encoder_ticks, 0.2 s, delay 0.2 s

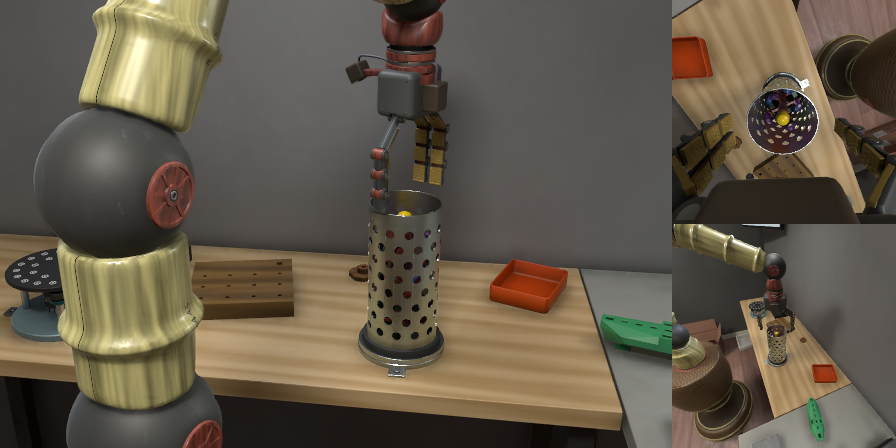R joints 38 0 21 88 0 71 91, 441 -324 237, 0 1 -100, -77 64 1, 132. Torso joints 124. Base. Camera -527 -82 606, 91 -14 -38, -15 -99 0
2485,2045,2289,3052,2051,2857,3088,132,124,0,0,2048

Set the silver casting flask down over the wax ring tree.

2485,2052,2247,3003,2050,2943,3089,132,124,0,0,2048
